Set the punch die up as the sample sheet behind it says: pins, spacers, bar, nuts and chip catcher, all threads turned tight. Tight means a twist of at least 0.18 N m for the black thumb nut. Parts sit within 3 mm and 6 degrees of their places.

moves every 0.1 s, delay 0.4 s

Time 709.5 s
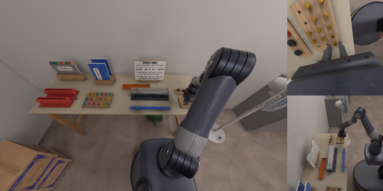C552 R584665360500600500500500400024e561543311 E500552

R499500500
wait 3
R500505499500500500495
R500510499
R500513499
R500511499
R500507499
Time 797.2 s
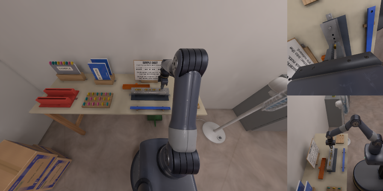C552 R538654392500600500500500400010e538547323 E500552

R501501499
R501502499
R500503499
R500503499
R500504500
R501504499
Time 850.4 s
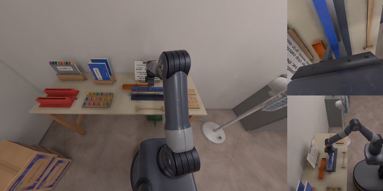C552 R512657392501600499499499400023e526550325 E500552

hold
hold
hold
R501499499
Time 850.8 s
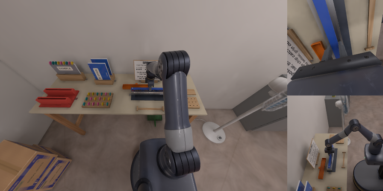C552 R512658392500600500499500400023e526551325 E500552

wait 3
R500499499500500500510
R500499499500500500509
hold
hold
R501497499
R501491499
R505486500501499501509
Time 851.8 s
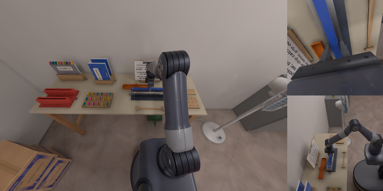C552 R512658392501600499499499400032e526551325 E500552

R513486501501497501500
R525490503500495500500
R538494506500492500500
R548496508500490500500
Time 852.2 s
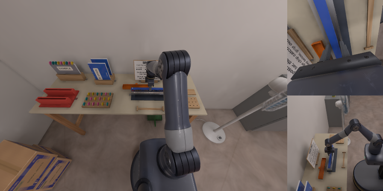C552 R513655392500600500500500400035e526549324 E500552

R552497508500489500500
R551497507500490500500
R545497507500491500500
R540499506500491499500
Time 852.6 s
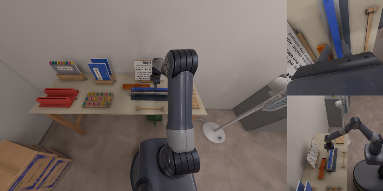C552 R528652395500600500511500401041e534549324 E500552

R536501505500492499500
R537505505500492500500
R541511506500491500500
R545517507501491500500
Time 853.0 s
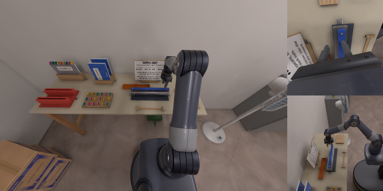C552 R548651399500600500526500403041e543551326 E500552

R547522508501491500500
R544523507500491500500
R536523505500492499500
R526522503501494499500
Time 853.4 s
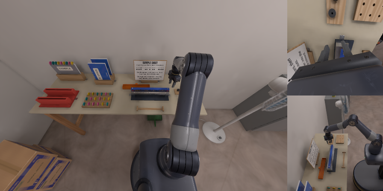C552 R565656402500600500538500408041e552557330 E500552

R514520501
R505515500
R500507500500500500500
hold
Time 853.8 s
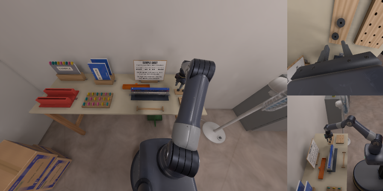C552 R581668406500600500549500413041e560567336 E500552

hold
R500498499
hold
hold
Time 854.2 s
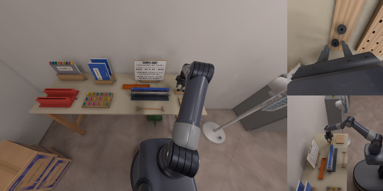C552 R582671405500600500549500413041e561569336 E500552

hold
R500505499500500500494
R500511499
R501513500
R501511500
R500507499
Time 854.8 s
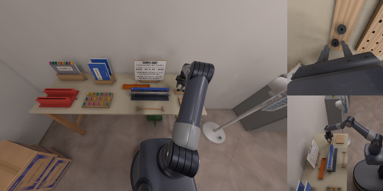C552 R582671405500600500549500413041e561569336 E500552

hold
hold
R500499499500500500482
hold
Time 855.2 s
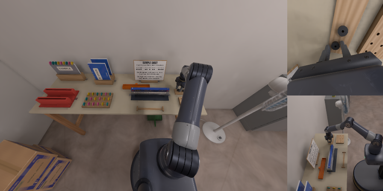C552 R583676405500600500549500413035e562572337 E500552

hold
hold
hold
hold
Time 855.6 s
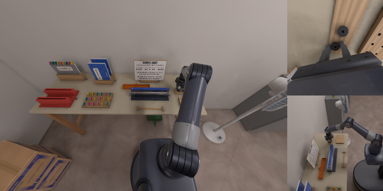C552 R582676405500600500549500413027e562572337 E500552

R500491499500500500490
R498483499500499500500
R489477498500496500500
R479475497500493500500
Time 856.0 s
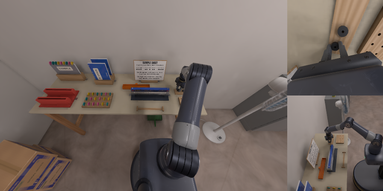C552 R582676405500600500549500413025e562572337 E500552

R468471496500490500500
R461470495500487500500
R458471495500486500500
R461473495500487500500
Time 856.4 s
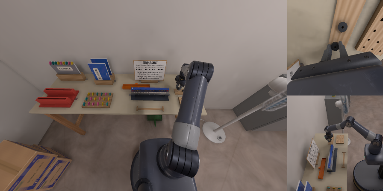C552 R578669406500600500555500416025e559567337 E500552

R471480496500490500500
R479487497500493501500
R479493497500493501500
R473494496500491500500
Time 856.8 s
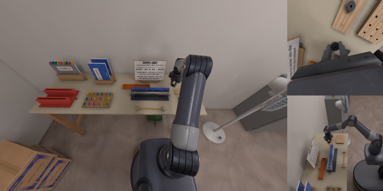C552 R561656402501600500569499428025e549556330 E500552

R462495495500487500500
R453496494500484500500
R449497493500483500500
R448497493500483501500
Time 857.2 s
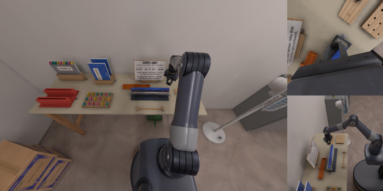C552 R550652401500600500578500437025e544553328 E500552

R448496494500483501500
R448496494500483501500
R448497493500483500500
R448497493500482500500
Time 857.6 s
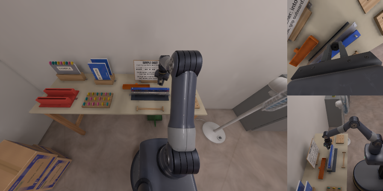C552 R529650399500600500591500458025e534550326 E500552

R449497493500482501500
R449497494500483501500
R449497494500483501500
R449497493500483500500
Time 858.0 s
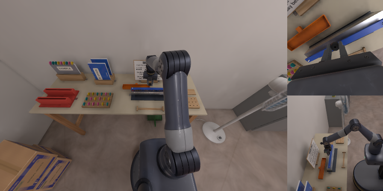C552 R506649396501600500599499484025e523551324 E500552

R457498494500485500500
R467500495500488501500
R481506497500493501500
R492509498
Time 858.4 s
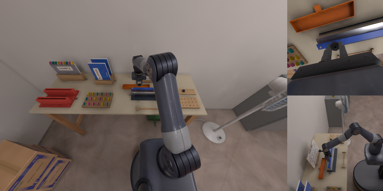C552 R483648393501600500599500510025e512553324 E500552

R498506499
hold
hold
R501499499
